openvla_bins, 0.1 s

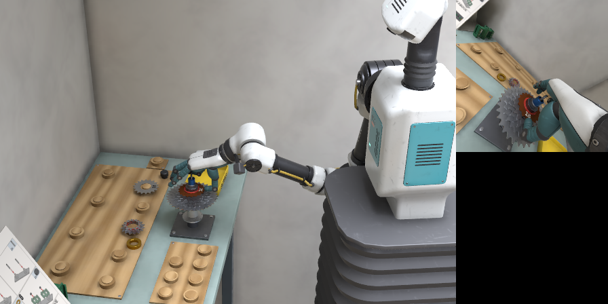R -92 100 1915, -26 77 58, -96 -25 -10, 79, tips 16 15 107, 22 113 121, 4 106 125, -10 40 66, -21 39 60. Base. Camera 1208, 0 -85 -52

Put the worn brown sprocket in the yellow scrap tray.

128 129 129 128 129 126 208 128 128 128 128 128 128 128 128 128 128 128 128 128 128 128 128 128 128
